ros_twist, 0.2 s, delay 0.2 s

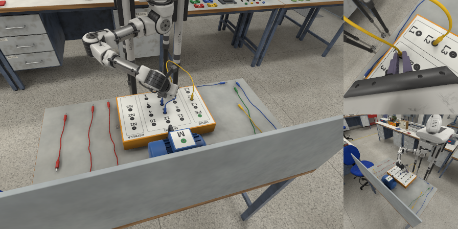R 568 -27 88, -47 45 -76, 67 74 2, 11. Base. Camera 1272 -268 746, -63 23 -74, 29 96 5

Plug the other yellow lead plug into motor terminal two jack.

twist: {linear: {x: 0.002, y: -0.004, z: 0.010}, angular: {x: 0.02, y: 0.01, z: 0.00}}
gripper: {position: 0.000}
cmd_vel: {linear: {x: 0.000, y: 0.000}, angular: {z: 0.00}}
